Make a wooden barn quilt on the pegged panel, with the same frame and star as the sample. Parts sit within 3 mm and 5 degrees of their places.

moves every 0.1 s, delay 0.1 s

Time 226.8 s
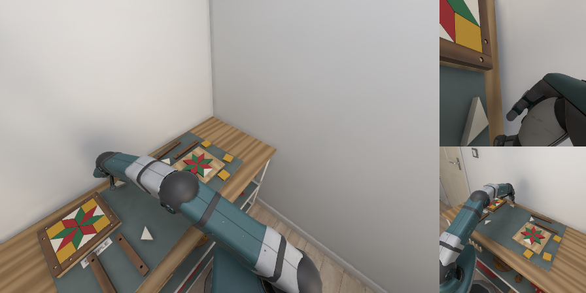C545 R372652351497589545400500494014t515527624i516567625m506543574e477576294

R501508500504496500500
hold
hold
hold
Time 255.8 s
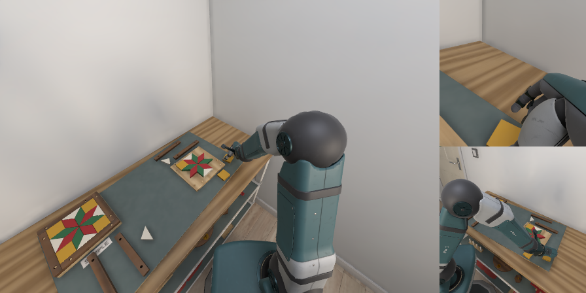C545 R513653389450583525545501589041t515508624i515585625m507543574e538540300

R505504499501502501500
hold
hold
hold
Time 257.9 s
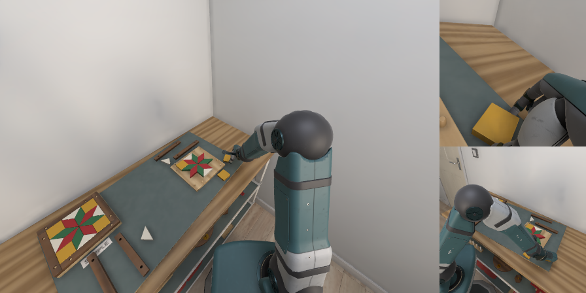C545 R515659390468594508524500597029t515516624i515576626m507543569e537541303

R498500501498485489500
R498499500499485489500
R497499501500485489500
R498500500500485489500
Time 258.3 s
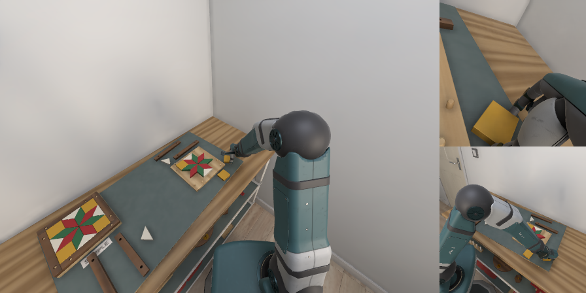C545 R515659390484599501504500600029t515515625i515576625m507543569e537542303

R498500500501485489500
R498500500501485490500
R498500500502485490500
R498500499502485490500
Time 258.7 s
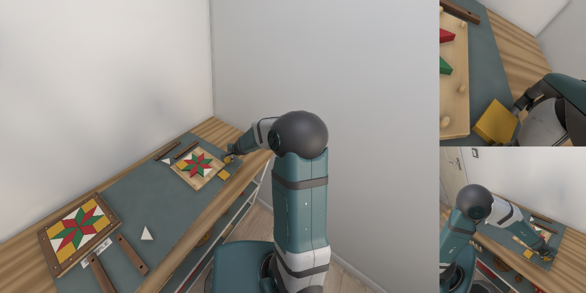C545 R515659390499600500482500598029t515515625i515576625m507543569e536542304

R498500499503485490500
R498500499504485490500
R498500499505485490500
R498500498505485490500
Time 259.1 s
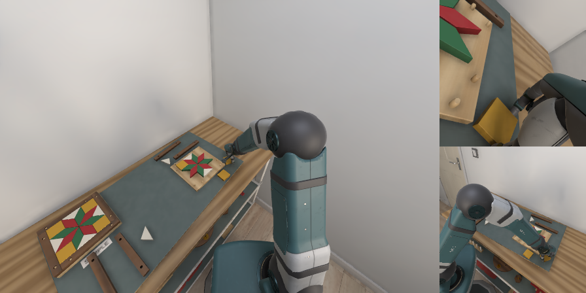C545 R515659390513599506461500592029t515515625i515576625m507543569e535542303

R498501498505486491500
R499498499505488492500
R499487499503493495500
R500477499501497498500
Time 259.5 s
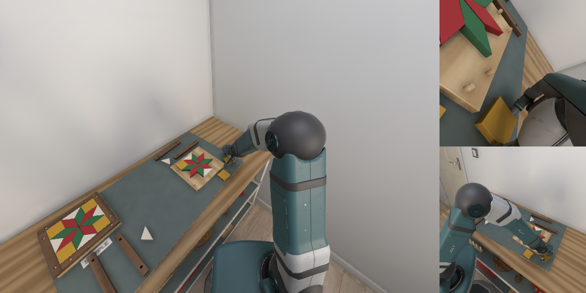C545 R514659390524596517443500582029t515515625i515576625m507543569e535541302

R500477499
R497484501
R483486508497498500500
R467483515494495499500
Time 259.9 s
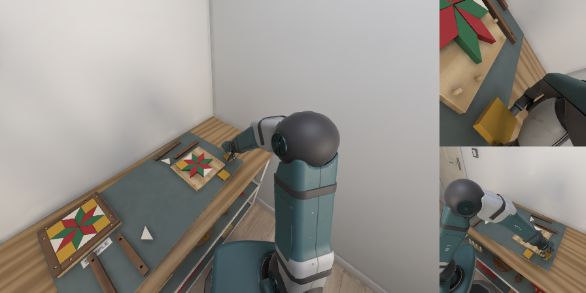C545 R513650390525595518441500581029t515515625i515576625m507543569e535539297

R450487520492493499500
R440495521491491498500
R434500520491491498500
R433501516492491498500
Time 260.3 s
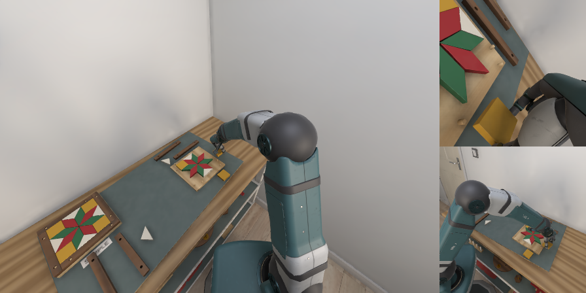C545 R496646397526596511434510574029t515515625i515576625m507543569e529543303

R438503511493493498500
R447506507494494498500
R467507503496496499500
R487506501
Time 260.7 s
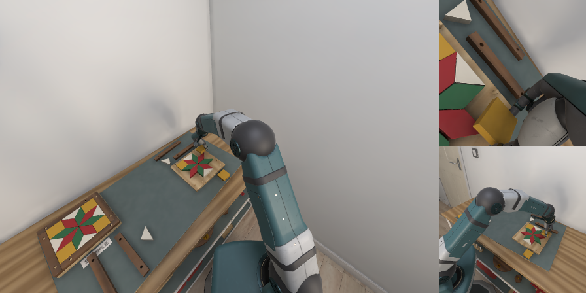C545 R472647402529596503427520565029t515515625i515576625m507543569e517554313

hold
hold
hold
R499502500502498500500
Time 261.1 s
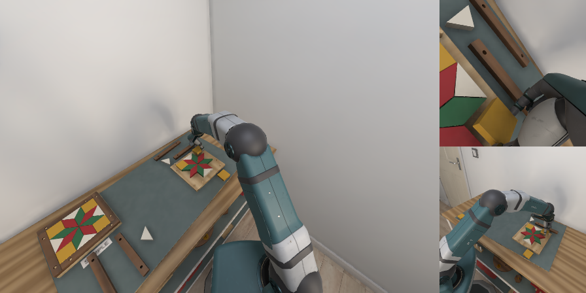C545 R468649402529596502426521564029t515515625i515576625m507543569e515556314

R498504500503497500500
R499508499
R500511499
R501510499
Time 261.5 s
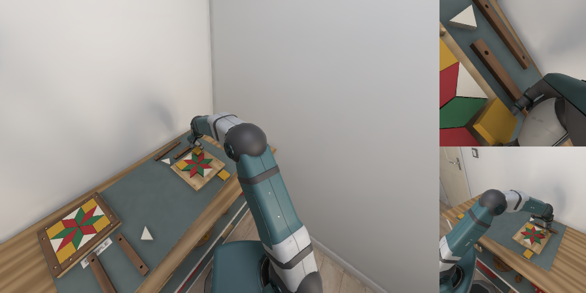C545 R468651402529596505424519562029t515515625i515576625m507543569e515556314

R500506499
R500503498
R500502498
hold
